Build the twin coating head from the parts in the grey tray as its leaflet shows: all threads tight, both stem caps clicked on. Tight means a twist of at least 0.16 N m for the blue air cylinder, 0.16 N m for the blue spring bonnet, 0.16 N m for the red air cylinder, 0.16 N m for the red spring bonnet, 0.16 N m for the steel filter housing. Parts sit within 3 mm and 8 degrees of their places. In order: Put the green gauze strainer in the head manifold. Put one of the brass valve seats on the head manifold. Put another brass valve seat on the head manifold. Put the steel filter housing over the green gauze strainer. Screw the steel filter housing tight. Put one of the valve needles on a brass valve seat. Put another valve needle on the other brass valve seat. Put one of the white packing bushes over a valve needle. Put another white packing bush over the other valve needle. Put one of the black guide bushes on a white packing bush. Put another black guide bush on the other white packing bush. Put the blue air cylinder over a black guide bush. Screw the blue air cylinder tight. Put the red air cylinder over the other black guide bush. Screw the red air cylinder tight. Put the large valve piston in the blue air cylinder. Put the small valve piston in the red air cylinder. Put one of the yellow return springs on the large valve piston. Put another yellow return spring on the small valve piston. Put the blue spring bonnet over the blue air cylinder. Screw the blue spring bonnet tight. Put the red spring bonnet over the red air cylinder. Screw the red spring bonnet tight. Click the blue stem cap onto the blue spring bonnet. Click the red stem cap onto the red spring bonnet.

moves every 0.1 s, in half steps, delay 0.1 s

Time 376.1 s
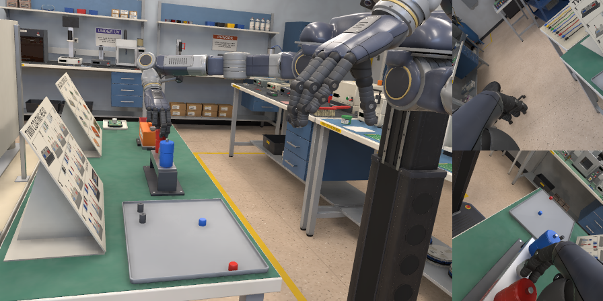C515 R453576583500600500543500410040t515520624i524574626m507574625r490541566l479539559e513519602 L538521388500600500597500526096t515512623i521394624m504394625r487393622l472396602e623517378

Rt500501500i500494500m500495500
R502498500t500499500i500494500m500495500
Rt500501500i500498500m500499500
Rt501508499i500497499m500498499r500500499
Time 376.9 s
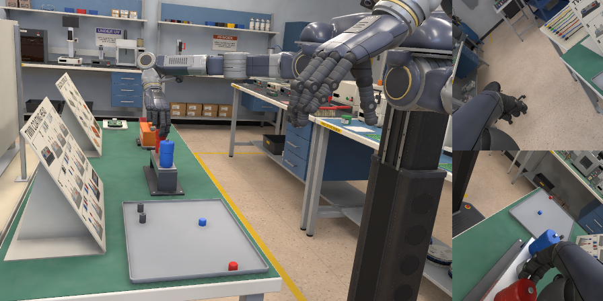C515 R453576583500600500542500409029t515524624i524568626m506568625r490541564l479540557e514519602 L538521388500600500597500526096t515512623i521394624m504394625r487393622l472396602e623517378

R504498499500576502500r500500497l501501498
R504498499500596502500r500500497l500501498e596510565
R502498502500604500500
R502500500500604500500i498492498r500500497l500500498e593492545
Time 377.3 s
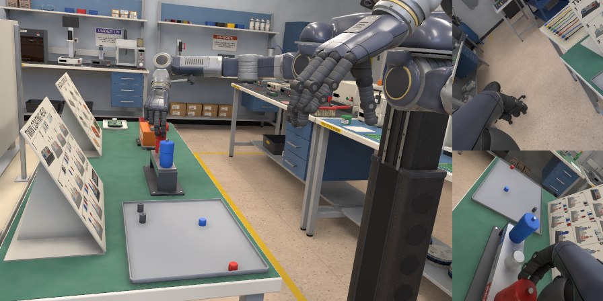C515 R453576583500600501491501400028t514524624i524566626m506567625r490541561l479541554e528520613 L538521388500600500597500526096t515512623i521394624m504394625r487393622l472396602e623517378

R502500500498600502500
R502498500498594502500r500501497l500501498e563444526
R502500500500582500500
R502500500500568500500
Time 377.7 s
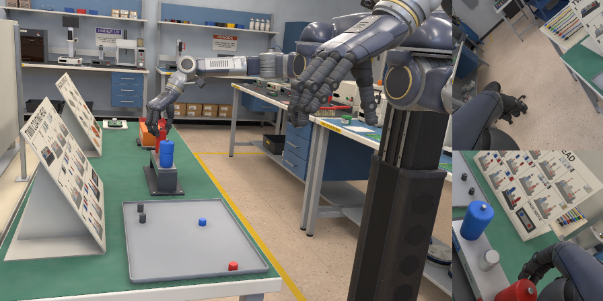C515 R453576583500600500425500433028t514524624i524567626m506567625r490541558l479541552e545514621 L538521388500600500597500526096t515512623i521394624m504394625r487393622l472396602e623517378

R502500500500562500500r499501499l500500499e499416492
R504500499500558500500
R504500499500556500500e476428478
R504500499500556500500e482472487
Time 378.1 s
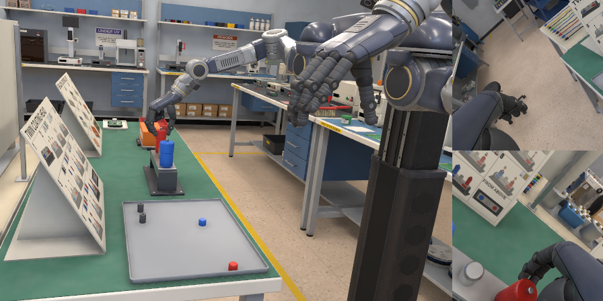C515 R453576583500600500403500475028t513524624i524567626m506567625r490542556l478542551e545496619 L538521388500600500597500526096t515512623i521394624m504394625r487393622l472396602e623517378

R504500499500556500500t505515497r500501500e486514498
R504500499500560500500
R502500500500574500500
R502500500502586500500
